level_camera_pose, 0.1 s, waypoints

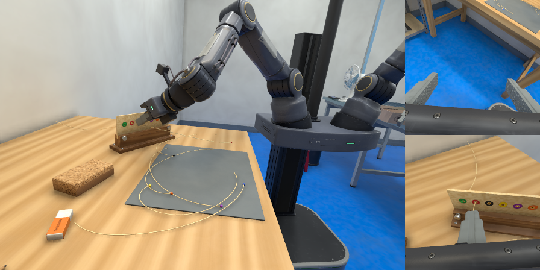R -168 183 654, -73 57 38, 46 0 89, 0. L 650 139 628, -69 60 -39, -55 -10 83, 110. Camera 1077, 2 31 95, 100 -7 0
R458546414427557538546500589000 L662535407431560461445490583110

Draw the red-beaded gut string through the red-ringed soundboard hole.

L662535407430560461445490583110
